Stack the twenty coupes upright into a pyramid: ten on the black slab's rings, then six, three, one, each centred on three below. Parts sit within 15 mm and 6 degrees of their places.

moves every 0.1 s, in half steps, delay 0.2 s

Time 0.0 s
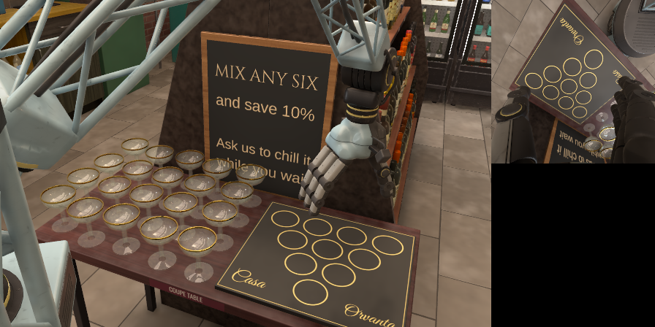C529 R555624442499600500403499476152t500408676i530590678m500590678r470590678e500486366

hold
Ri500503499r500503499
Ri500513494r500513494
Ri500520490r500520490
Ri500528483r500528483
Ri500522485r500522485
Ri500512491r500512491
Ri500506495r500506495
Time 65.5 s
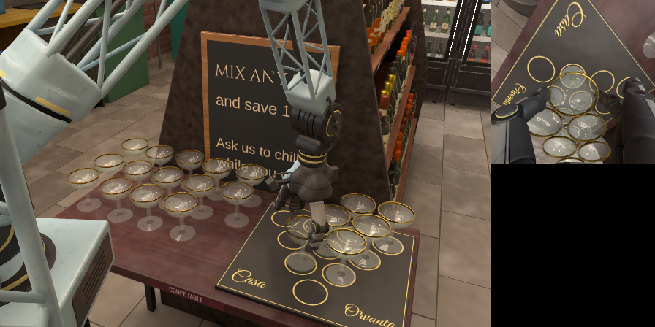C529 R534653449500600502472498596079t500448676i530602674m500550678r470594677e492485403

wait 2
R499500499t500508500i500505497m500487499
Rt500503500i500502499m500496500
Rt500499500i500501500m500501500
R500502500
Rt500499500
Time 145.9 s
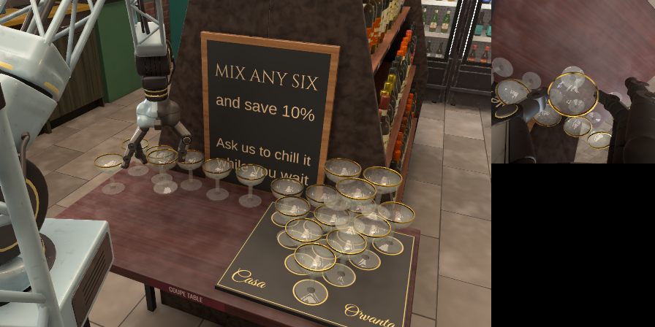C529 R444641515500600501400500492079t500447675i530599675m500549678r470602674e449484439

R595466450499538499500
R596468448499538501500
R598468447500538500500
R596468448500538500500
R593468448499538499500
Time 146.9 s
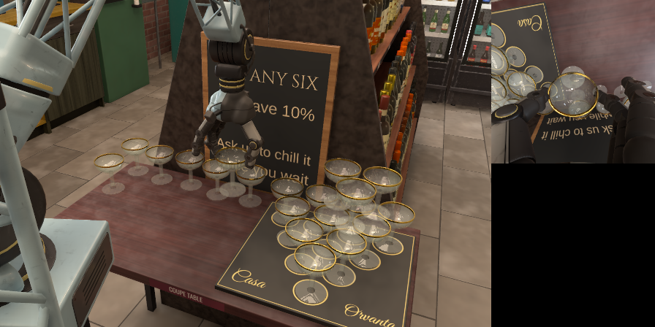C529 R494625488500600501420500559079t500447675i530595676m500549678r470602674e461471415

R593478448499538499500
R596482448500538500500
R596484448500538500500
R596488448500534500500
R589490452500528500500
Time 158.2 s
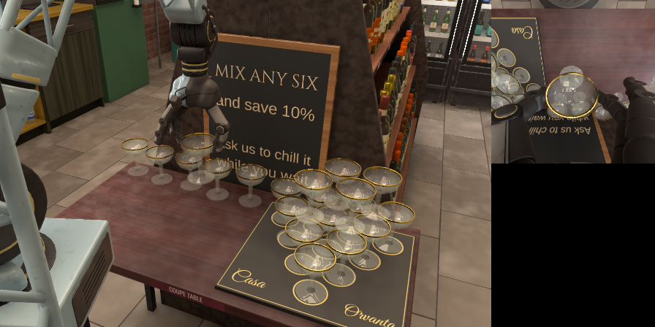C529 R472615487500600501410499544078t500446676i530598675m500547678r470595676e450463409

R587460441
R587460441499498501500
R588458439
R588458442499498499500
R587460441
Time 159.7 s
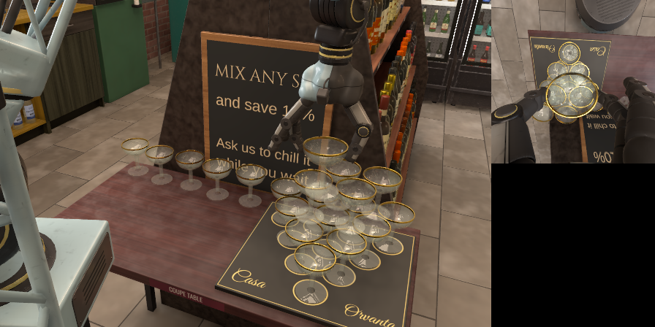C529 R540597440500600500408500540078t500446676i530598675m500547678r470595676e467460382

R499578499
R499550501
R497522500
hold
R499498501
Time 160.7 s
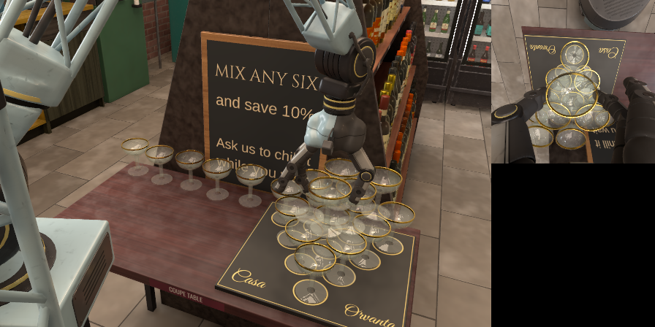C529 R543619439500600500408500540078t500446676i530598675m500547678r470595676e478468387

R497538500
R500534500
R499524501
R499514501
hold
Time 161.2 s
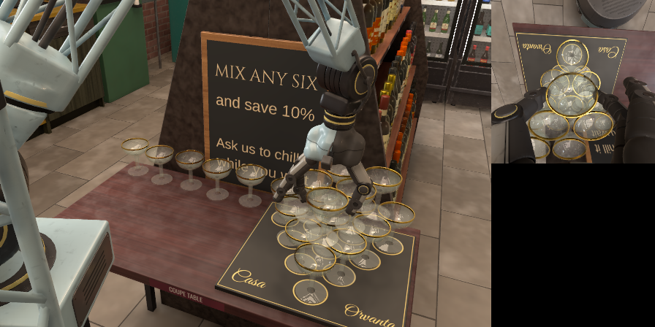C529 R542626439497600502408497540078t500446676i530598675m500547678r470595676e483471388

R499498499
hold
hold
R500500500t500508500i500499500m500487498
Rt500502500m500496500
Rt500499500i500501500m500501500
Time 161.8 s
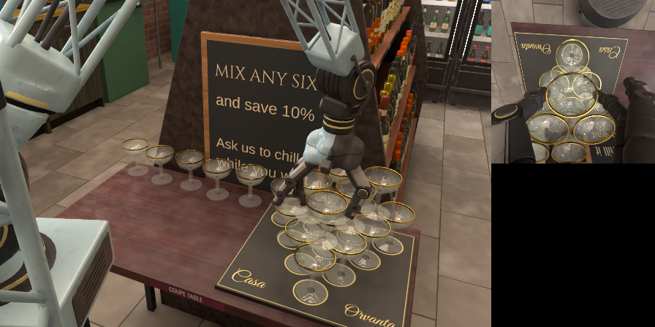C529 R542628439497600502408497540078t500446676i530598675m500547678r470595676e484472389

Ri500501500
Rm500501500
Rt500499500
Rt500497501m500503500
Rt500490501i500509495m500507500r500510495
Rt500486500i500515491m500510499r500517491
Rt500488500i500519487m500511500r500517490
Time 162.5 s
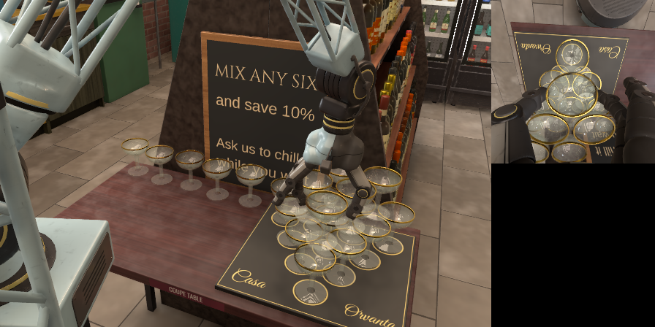C529 R542628439498600502408497540085t500442676i530598675m500551679r470595676e484472389

R500496500t500492499i500519485m500506500r500521485
R500482500t500499499
R500464500t500505499
R497432500t500505500i500503498
R496410504
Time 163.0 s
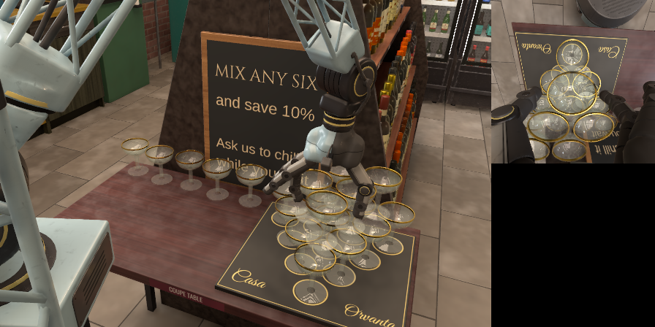C529 R542625439498600502408497540108t500430676i530623658m500561678r470622659e484471388

R488412522503496500500t500504500i500498502m500495500r500499501
R478434544506492500500t500501500i500499501m500500499r500501500
R468464572508486500500m500499500
R458486591511478498500t500502500m500502500
R454498601514474498500
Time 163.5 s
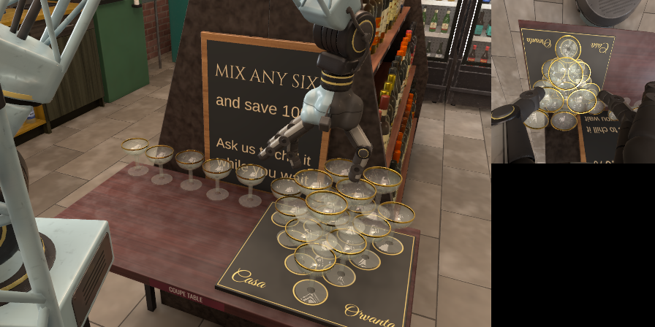C529 R539606445498600505407496536101t500435676i530624657m500559678r470625657e473464383

R454502601517474498500m500501500r500502498
R455510597517474498500
R457524595517476498500
R457542593516476499500
R460556587514478498500
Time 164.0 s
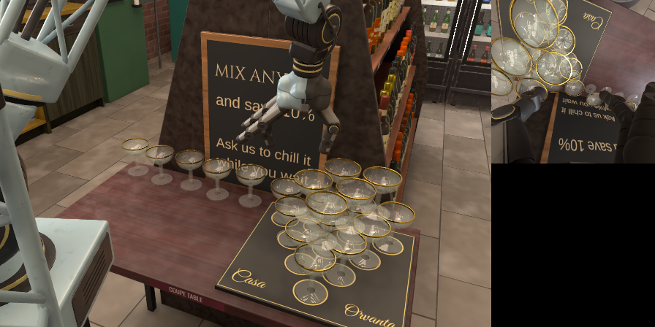C529 R528607471498599517401495514101t500436676i530625657m500560678r470623659e474465388

R462562583514478498500
R462564583514478498500
R465564583517478498500
R465564583517480498500
R463564582514480498500
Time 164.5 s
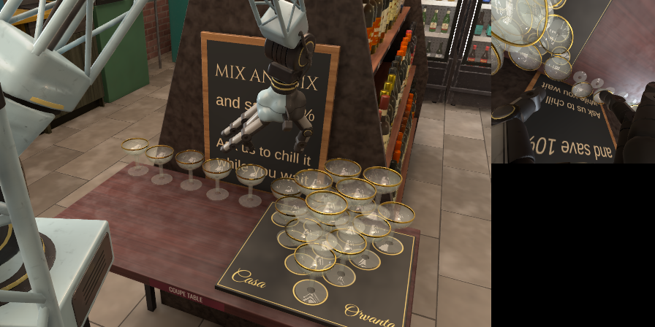C529 R517622494494596528400496493101t500436676i530625657m500560678r470623659e483475398

R462564583514478498500
R463566582514480498500
R469562573511486498500
R474550555507492499500
R485534535
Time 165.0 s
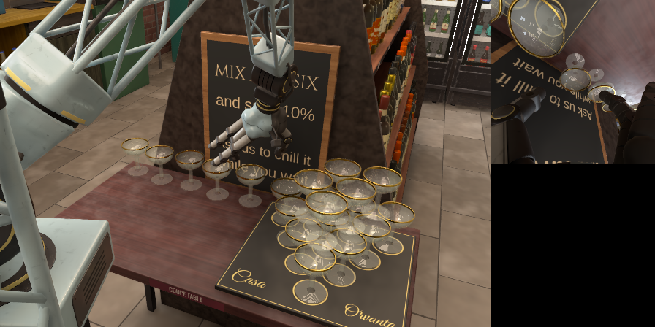C529 R509636514490593537403499476101t500436676i530625657m500560678r470623659e494490410

R494518514503498500500
hold
hold
hold
R500530500m500499500r500502498
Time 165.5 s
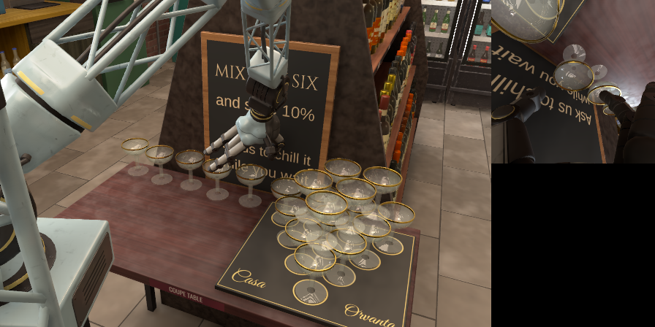C529 R505644522488591539404500472101t500436676i530625657m500560678r470623659e497498416

R500558500t500504500i500499501m500494500r500500499e509534525
R500568500t500501500i500500499m500499500r500502498e511538527
R500552500t500502500i500499500m500497500r500502498e510532520
R500528497i500501499m500502500r500505496e507518510
Ri500503497e501506504
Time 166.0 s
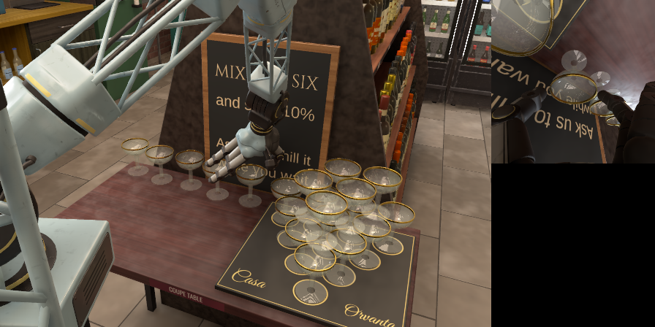C529 R505655522488591539404500472096t500438676i530623659m500558678r470621661e498503420

R500498500i500503497
Ri500505496r500501499
Rt500502500i500504496m500498500
Rt500505500m500495500
Rt500508500m500491500
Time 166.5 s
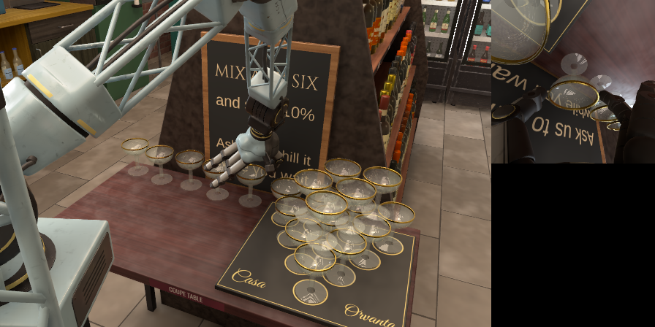C529 R505657522488591539404500472097t500439676i530621660m500559678r470625657e499506421

Rt500511500m500490500
Rm500495500
Rt500497500
Rt500501500i500502498m500490499r500497503
Rt500505500i500498501m500482498r500493506
Rt500509500i500495504m500482498r500493506
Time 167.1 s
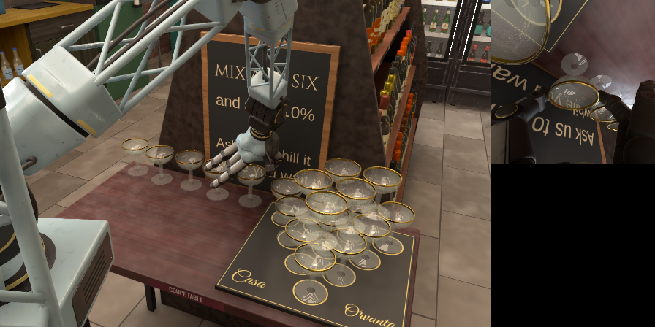C529 R505657522488591539404500472084t500445676i530620661m500552678r470624657e499506421

R500496500t500513499i500494504m500481498r500492506
R500484500i500496503r500492506
R501466499t500512499i500498501m500483498r500492506
R506436492t500510499r500492505
R512412484500498500500i500501499r500492505
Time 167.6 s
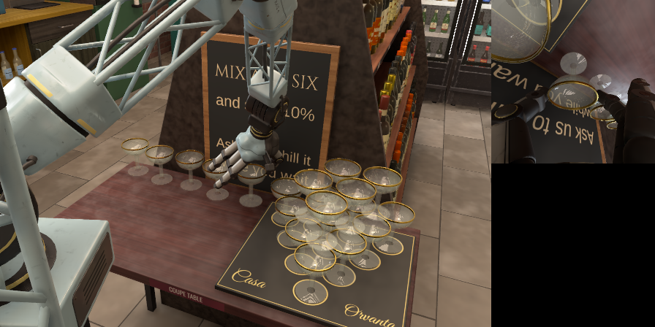C529 R505657522488591539404500472081t500445676i530608670m500549678r470614665e499505421

R521398476500496500500r500494504
R529400469500494500500i500503498r500493504
R534404464500492500500
R539412457499490501500r500498501
R550430445499488501500r500498501
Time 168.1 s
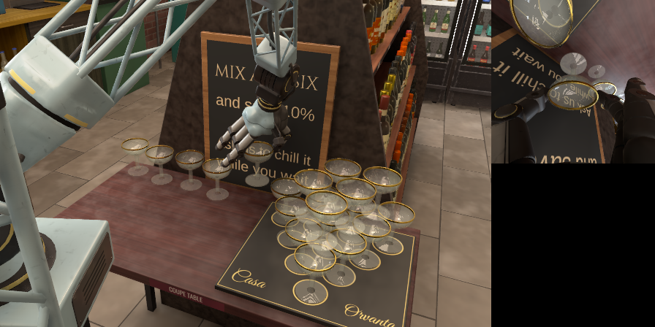C529 R510633517488591539405501469081t500446676i530604673m500549678r470602673e496492409

R561452434500484500500
R570470426500482500500
R572480422499482501500
R569486424499484501500
R565490428500486500500
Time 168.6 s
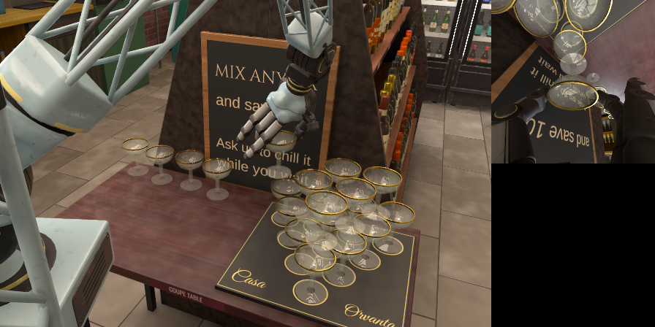C529 R524619501483592537410501457080t500446676i530604673m500549678r470600675e501487390

R550494445500490500500
R533498465e526520463
R514502485500498500500
hold
hold
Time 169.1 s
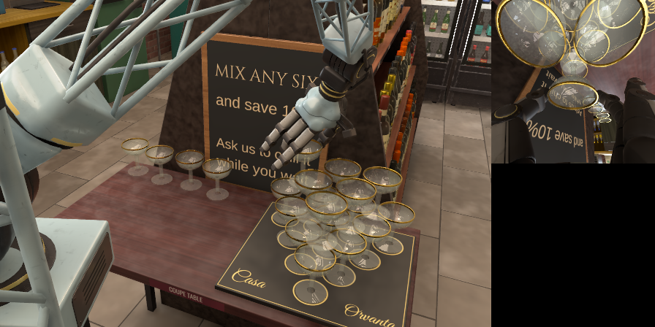C529 R537618486480592535414500449080t500446676i530604673m500549678r470599675e508490376

R499496501
R501500499
R501514499503500503500e520522490
R500528500503500506500e538542479
R503534500e541548477
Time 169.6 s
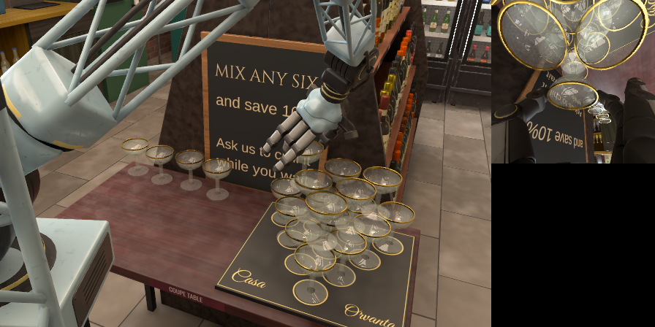C529 R537618486480592535414501448080t500446676i530604673m500549678r470599675e510491375

R501530501501500501500e532540482
R497520500
R497512500
R500504500
hold
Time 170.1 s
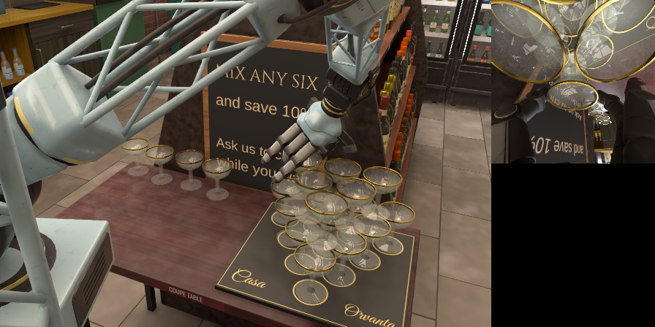C529 R537626486477590536414499448080t500446676i530604673m500549678r470599675e518501371

hold
R499498499
hold
hold
hold
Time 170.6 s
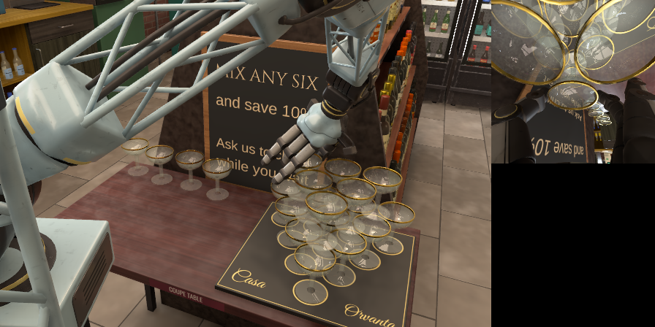C529 R537627486477590536414499448080t500446676i530604673m500549678r470599675e518501371

hold
hold
R497500500t500505500i500502499m500491499
Rt500501500i500501500m500499500
R500498500t500499500m500501500
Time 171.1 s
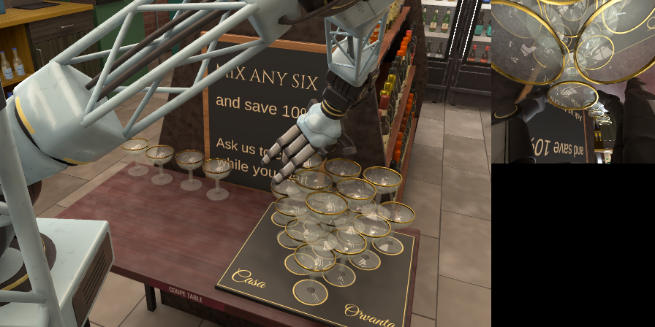C529 R537627486477590536414499448081t500446676i530604673m500549678r470599675e518501371

Rt500499500
Rt500499500m500500499
Rt500498500i500502499m500501500r500502499
Rt500495500i500504497m500505500r500505497
Rt500491500i500509494m500510500r500514491
Rt500494500i500510493m500507500r500515490
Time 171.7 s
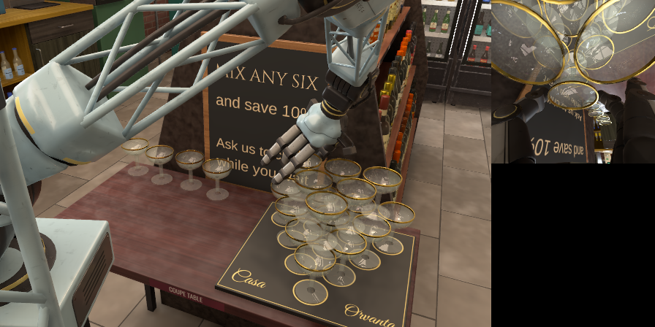C529 R537627487477590536414499448085t500444676i530604673m500552678r470600675e518501371

Rt500497500i500511492r500515489
R499498499r500512491
R499484499t500499500m500501500r500509493
R499466501i500505496
R494442505i500505496r500503498
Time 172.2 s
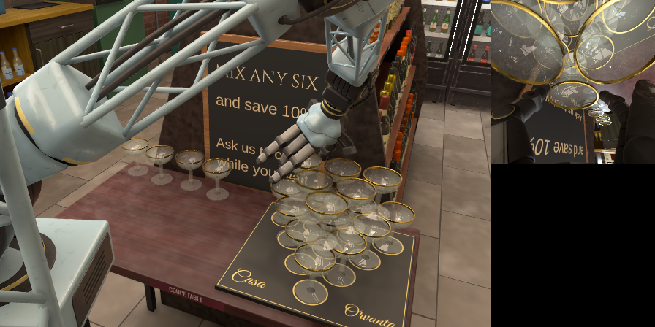C529 R537627486477590536414499448099t500438676i530615665m500560678r470619662e518501371

R485428511500502500500i500505496
R459440529496506498500i500505495
R434468549492510497500i500504496r500501499
R419500565489512497500i500504496
R417518567488514495500i500503497
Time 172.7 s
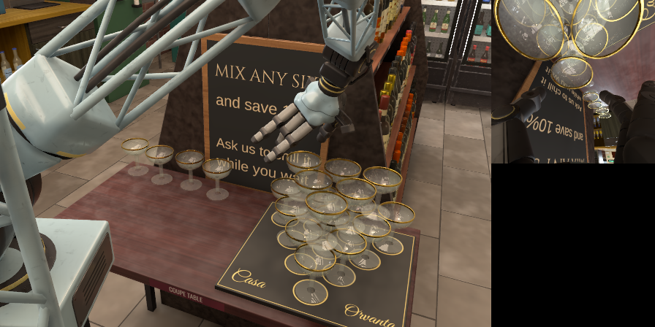C529 R534613489478591536413499450100t500437676i530621660m500561678r470623658e512493371

R420536561488516495500
R422544562489514494500
R426550559489514494500i500503497
R428550557489512494500i500503497
R428550557490512495500i500503497
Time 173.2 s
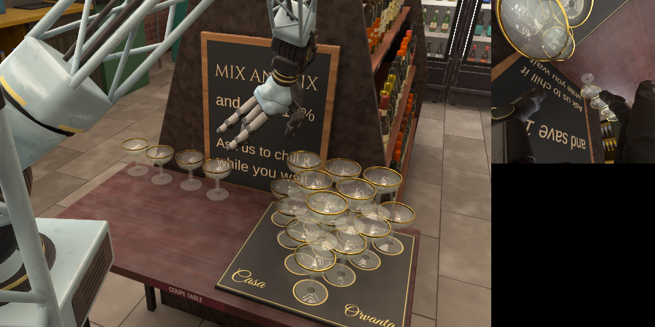C529 R513619505486595528408498461101t500437676i530619662m500561678r470623658e499487394

R428550557490512495500i500503497e457518590
R428552557490514495500i500504496
R425552557489514494500
R426554556489512494500i500506495
R431552554490510495500
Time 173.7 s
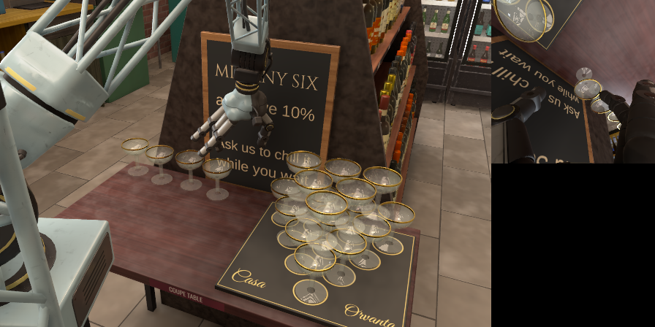C529 R495633520492598520404498473101t500437676i530616665m500561678r470623658e488490418

R448544541
R465532526499504499500i500505496
R485516511i500505496
Ri500505496
R500500500i500504496
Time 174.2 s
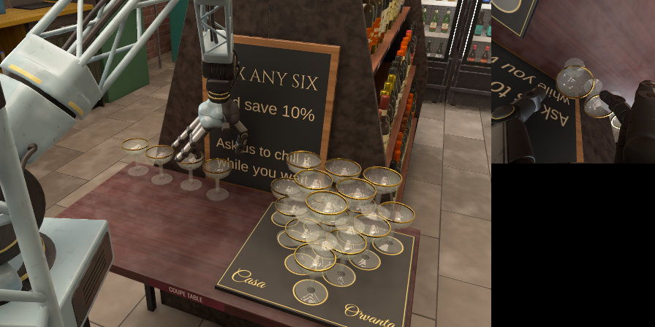C529 R480645531497599514402500481101t500437676i530619662m500561678r470623658e476498437

hold
Rt500501500m500499500
R499520499t500502500i500501499m500498500r500501499
R500546497t500505500i500497503m500492500r500499501
R500560497t500501500i500501500m500499500r500502498
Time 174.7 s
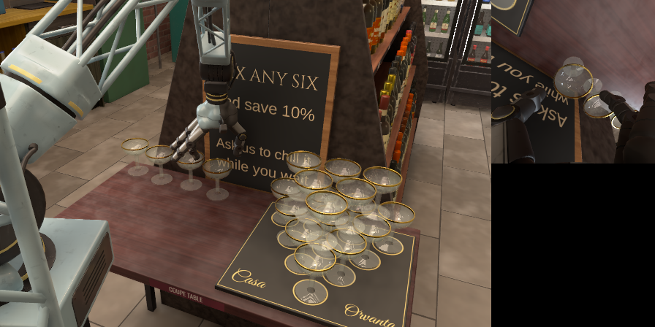C529 R479646532497599514402500481100t500437676i530624657m500561678r470623658e476498438

R501552499
R499528499t500499500
R499510499
R500500500
hold
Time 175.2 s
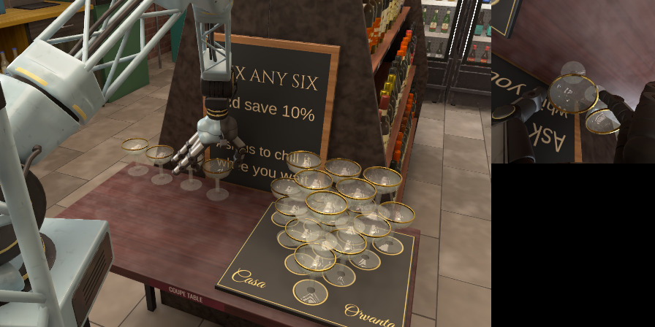C529 R479657532497599514402500481096t500439676i530624658m500558678r470623659e477505442

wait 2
Rt500504500m500498500r500502498
Rt500507500m500494500
Rt500510500m500491500
Rt500504500m500496500
Rt500501500i500500499m500496500r500502498
Rt500504500i500497502m500490499r500499501
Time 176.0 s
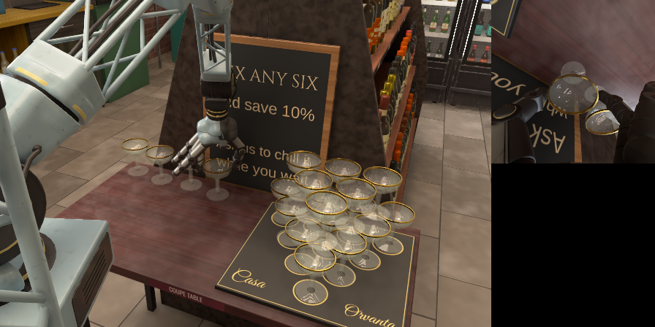C529 R479657532497599514402500481087t500444676i530623658m500554678r470622660e477505442

Rt500509499i500494505m500483498r500495504
Ri500493505r500492506
R500496500t500514499i500494504m500482498r500491507
R500484500i500496503r500492506
R503466497r500492505
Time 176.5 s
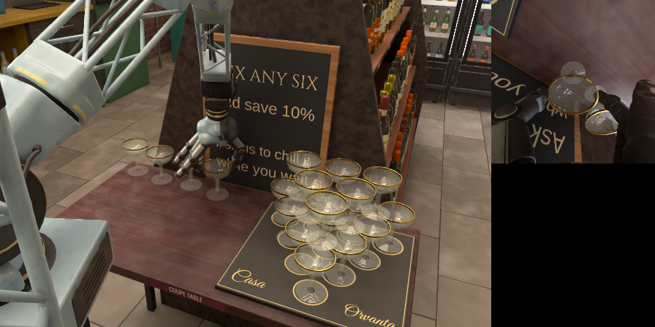C529 R479657532497599514402500481081t500446676i530614666m500550678r470617664e477505442

R515438489t500511499i500502499r500496502
R527416479m500482498r500497502
R543408467i500499500r500494503
R553414460
R559418458i500498501r500496502
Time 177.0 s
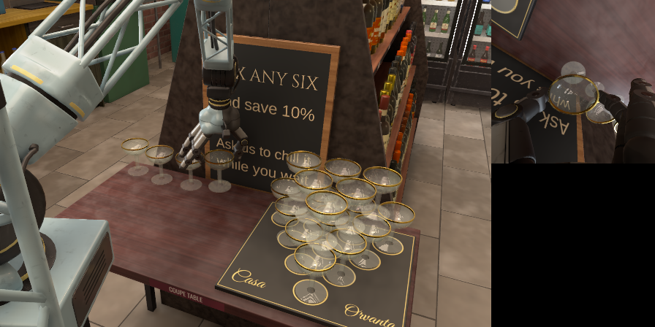C529 R482646530497599514402500481081t500447676i530609670m500551678r470607670e477498436

R559418455i500495503m500483498r500496502
R559416455i500494503r500496502
R559418455
R559420458i500496502r500497501
R559418458i500495502r500497501
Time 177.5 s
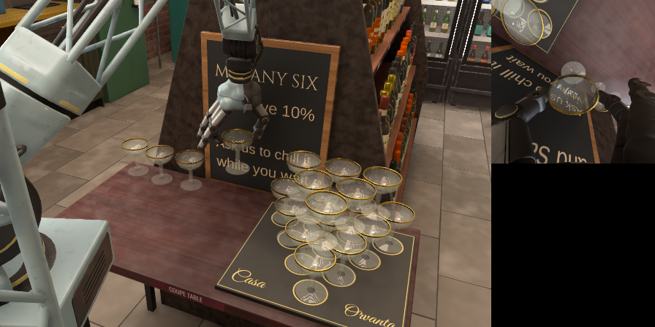C529 R496625519497599515402500481081t500447676i530603673m500551678r470599675e481485418

R557418456
R559418455
R562424455i500497501r500499500
R566432451497500500500
R574452444
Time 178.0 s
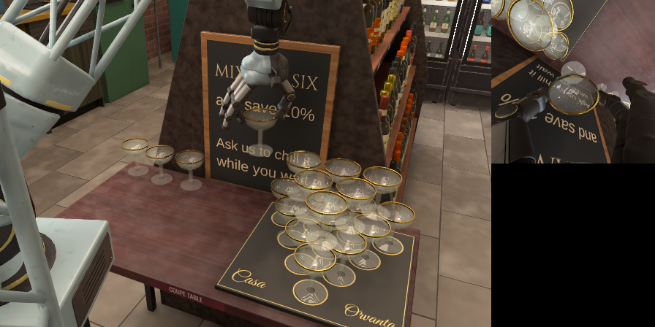C529 R510606508497599515402500481081t500447676i530597675m500551678r470595676e482476403

R582472439
R587486435
R587490435
R587490435
R587492435
